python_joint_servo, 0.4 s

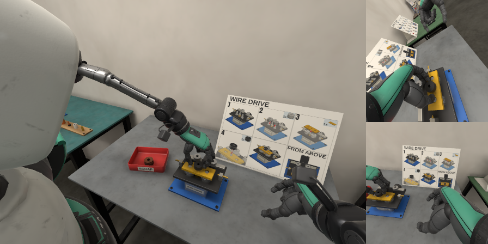R joints 91 80 -92 126 84 -37 51, 449 -154 182, -6 55 -83, 99 14 2, 43, tips 15 7 124, 15 86 126, 6 44 74, -10 41 66, -21 39 60. L joints 127 49 -133 119 93 -29 12, 448 88 137, 0 -1 -100, -60 80 -1, 35, tips 15 -22 124, 24 -71 125, 6 -72 125, -10 -41 66, -22 -39 59. Torso joints 285. Base. Camera 119 -194 569, 58 62 -52, 73 -69 -2
right.servo_j([1.585, 1.401, -1.599, 2.204, 1.458, -0.642, 0.886])
right.gripper.move(0.043)
right.move_thumb(0.015, 0.007, 0.124)
right.move_index(0.015, 0.086, 0.126)
right.move_middle(0.006, 0.044, 0.074)
right.move_ring(-0.010, 0.041, 0.066)
right.move_little(-0.021, 0.039, 0.060)
left.servo_j([2.224, 0.858, -2.319, 2.077, 1.630, -0.502, 0.212])
left.gripper.move(0.035)
left.move_thumb(0.015, -0.022, 0.124)
left.move_index(0.024, -0.071, 0.125)
left.move_middle(0.006, -0.072, 0.125)
left.move_ring(-0.010, -0.041, 0.066)
left.move_little(-0.022, -0.039, 0.059)
torso.move(0.285)
base.move(0.000, 0.000, 0.000)

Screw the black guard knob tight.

right.servo_j([1.581, 1.400, -1.603, 2.201, 1.456, -0.636, 0.884])
right.gripper.move(0.042)
left.servo_j([2.021, 0.856, -2.066, 2.212, 0.994, -0.976, 1.292])
left.move_index(0.023, -0.072, 0.126)
left.move_middle(0.006, -0.073, 0.125)
left.move_little(-0.021, -0.039, 0.059)
torso.move(0.286)
